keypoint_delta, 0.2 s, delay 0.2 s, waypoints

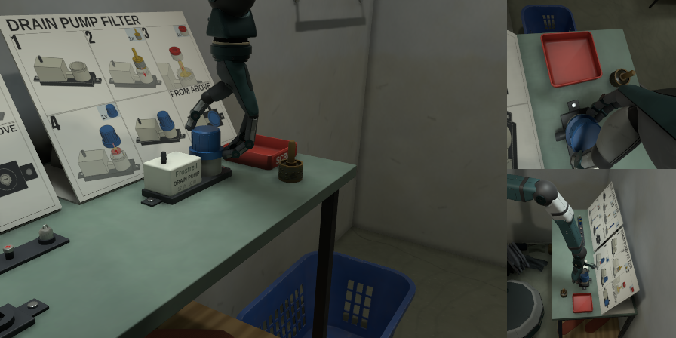R -69 228 802, -61 79 -1, 79 61 2, 60, tips 12 10 124, 23 84 126, 4 85 125. Base. Camera 1122, 1 33 94, 100 -2 0

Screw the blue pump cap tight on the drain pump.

R499500492513511519489492507t507514499i498491499m500495500 B500500500
